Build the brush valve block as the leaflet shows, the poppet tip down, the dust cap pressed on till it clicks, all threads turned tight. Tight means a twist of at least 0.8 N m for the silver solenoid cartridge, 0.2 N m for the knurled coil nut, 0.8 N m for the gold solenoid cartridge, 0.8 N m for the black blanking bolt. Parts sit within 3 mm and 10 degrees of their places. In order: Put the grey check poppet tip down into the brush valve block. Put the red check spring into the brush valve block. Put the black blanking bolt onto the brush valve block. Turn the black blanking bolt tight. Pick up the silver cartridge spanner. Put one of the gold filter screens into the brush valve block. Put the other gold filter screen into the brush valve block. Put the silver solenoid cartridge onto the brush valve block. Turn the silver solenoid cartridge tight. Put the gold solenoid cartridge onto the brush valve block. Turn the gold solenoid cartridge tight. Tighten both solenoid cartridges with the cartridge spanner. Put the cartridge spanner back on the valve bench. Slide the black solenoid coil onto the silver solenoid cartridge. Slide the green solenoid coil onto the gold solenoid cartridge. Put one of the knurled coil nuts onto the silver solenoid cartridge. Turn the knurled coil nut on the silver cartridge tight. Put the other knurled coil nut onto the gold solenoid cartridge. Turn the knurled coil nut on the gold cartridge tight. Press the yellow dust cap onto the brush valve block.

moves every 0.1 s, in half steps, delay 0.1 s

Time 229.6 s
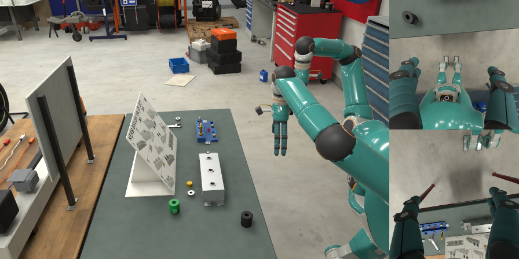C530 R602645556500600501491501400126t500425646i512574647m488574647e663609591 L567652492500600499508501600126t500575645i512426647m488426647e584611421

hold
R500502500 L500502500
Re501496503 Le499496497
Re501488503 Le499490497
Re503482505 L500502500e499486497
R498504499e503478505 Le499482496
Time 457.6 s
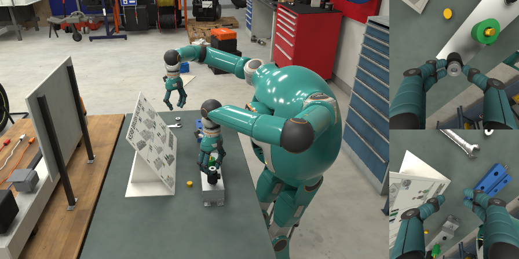C530 R471665598500600500576500565034t500474645i512525647m488525647e504621664 L510677486500600499568501573028t500523645i512478646m488478647e564613435

L500500500500384500500
L500500500500384500500e501488503
L500500500500384500500
L500500500500384500500
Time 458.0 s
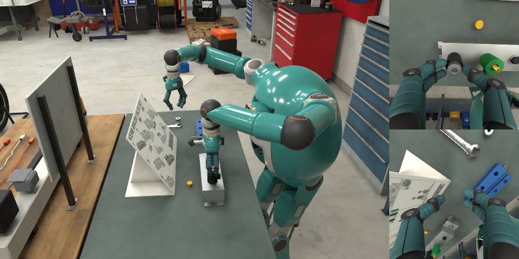C530 R471665598500600500576500565034t500474645i512525647m488525647e504621664 L510677486501600499487501599029t500523645i512478646m488478647e564611436

L498500499502384501500e504488501
L499500497502384501500
L501500498500384500500
L500502500501384498500
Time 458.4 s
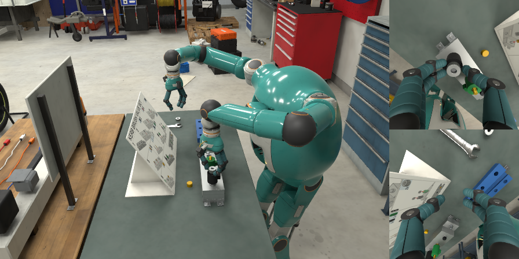C530 R471665598500600500576500565034t500474645i512525647m488525647e504621664 L510676485500600501416500554029t500523645i512478646m488478647e565609436

L500502500501386498500e503486503
L500500500500384500500
L500498500500384500500
L503502499501384498500
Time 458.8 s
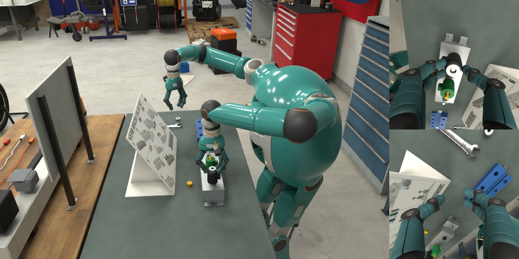C530 R471665598500600500576500565034t500474645i512525647m488525647e504621664 L510676485500600501404500471029t500523645i512478646m488478647e566606436

L501500498500386500500
L500500500500384500500e503482505
L502500501500384500500
L501500503500392500500
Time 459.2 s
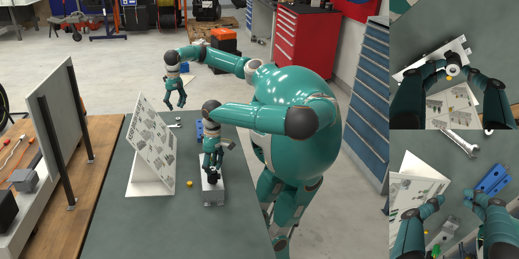C530 R471665598500600500576500565034t500474645i512525647m488525647e504621664 L510677485499600500460500408029t500523645i512478646m488478647e566604437

L499500502500434500500
L500500500501474498500
hold
hold
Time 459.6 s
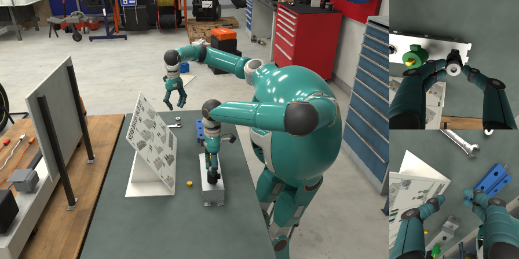C530 R471665598500600500576500565034t500474645i512525647m488525647e504621664 L510676485499600500512500401029t500523645i512478646m488478647e566602438

Lt500496500i500503500m500505500
Lt500490500i500510500m500506500
L501500498500502500500t500495500
L503500499t500501500i500504500m500506500
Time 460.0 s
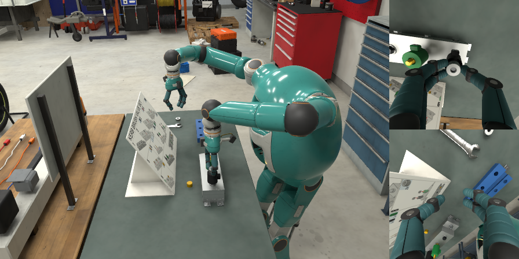C530 R471665598500600500576500565034t500474645i512525647m488525647e504621664 L510677485500600500512500401020t500519646i512482647m488482647e566602438

Lt500496499i500502499m500503499
L501500498500504500500t500490496i500505497m500506497
L501500498500522500500t500485494i500508496m500509496
L501500498500546500500t500490496i500507497m500508497
